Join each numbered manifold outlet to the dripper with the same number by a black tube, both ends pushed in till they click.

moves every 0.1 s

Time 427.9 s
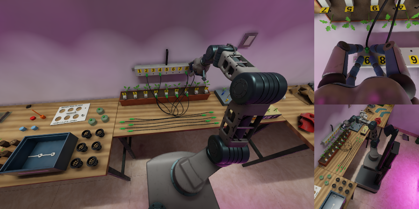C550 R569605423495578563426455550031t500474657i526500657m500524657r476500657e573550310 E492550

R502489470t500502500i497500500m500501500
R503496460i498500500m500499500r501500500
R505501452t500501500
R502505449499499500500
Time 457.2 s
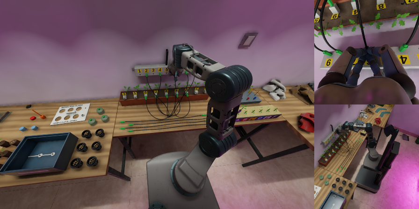C550 R532607420506580560435458563000t500489659i516500658m500507656r491500658e555551316 E492550

hold
hold
R499500501t500534474i454500461m500460463r543500460
R498500503502499500500t500542463i446500444m500453447r551500443
R498500505503499500500i445500443m500452446r551500442
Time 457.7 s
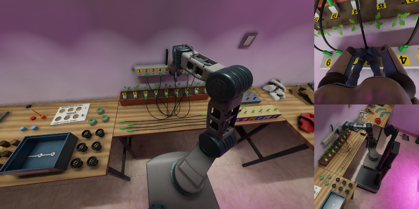C550 R532607421506579561434457562000t500490659i516500658m500506656r491500658e555550316 E492550

R498500507504500501500
R498500509504500501500
R498499511505499501500
R497499513
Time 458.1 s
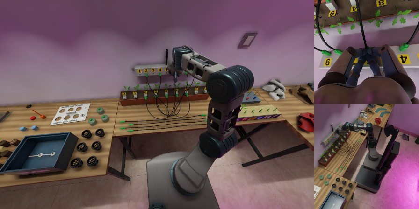C550 R532607422505577564434454560000t500490659i515500658m500506655r491500658e555550316 E492550

R498500512503500501500
R498500514
R498500516
R500502503500500500500
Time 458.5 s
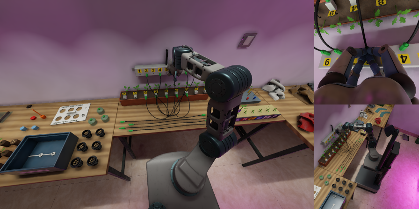C549 R532607423505578563435455561000t500489659i515500658m500506655r491500658e555551318 E492550

hold
hold
hold
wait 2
R499503502
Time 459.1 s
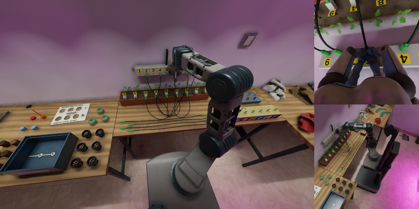C550 R532607422505577563435455561000t500490659i515500658m500506655r491500658e555550316 E492550

R500503500t500534471i452500456m500461460r544500455
Rt500513488i476500483m500485486r519500483
R500502499t500491497i502500497m500512500r491500498
R500501498t500487499i509500499m500517502r486500500
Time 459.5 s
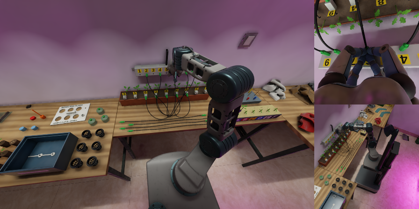C550 R532607422505577564435454560002t500487657i516500657m500508654r489500656e555550315 E492550

R501500496t500486501i510500501
R502493491t500488502i510500502m500513504r491500502
R502485486t500497501i504500501m500510503
R503487473t500501500i500500501
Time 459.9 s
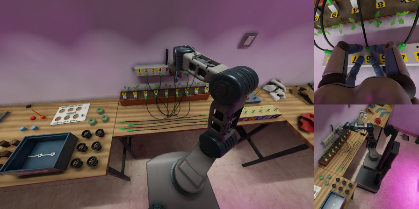C550 R532604418505577564435454560031t500473658i526500657m500524657r477500657e557549312 E492550

R504494461t500503500i498500500m500501500
R505501452m500499500
R507505448499501500500m500498500
R512508449499505500500
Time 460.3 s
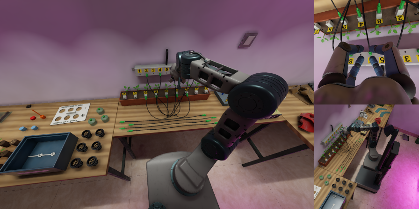C550 R534604399505577564435454560030t500476658i524500658m500525658r476500657e565546297 E492550

R518511454499509500500
R523514468499514500500
R527516481499518499500
R529516490499520499500
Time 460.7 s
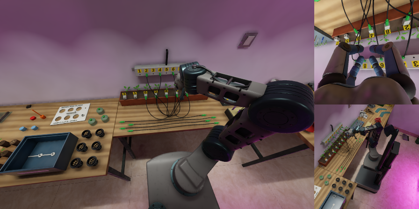C550 R544609384517577562447454571029t500476658i524500657m500524658r476500657e572546290 E492550

R528515493499520500500
R529515494499520500500
R529515495499519500500
R528515495500519499500
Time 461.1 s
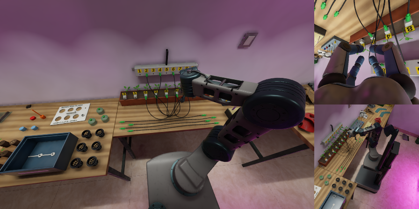C550 R557615381533578554470455584029t500476658i524500657m500524658r476500657e569546293 E492550

R528514494500520499500
R528514494499520500500
R529515494499519500500
R529515494500519500500
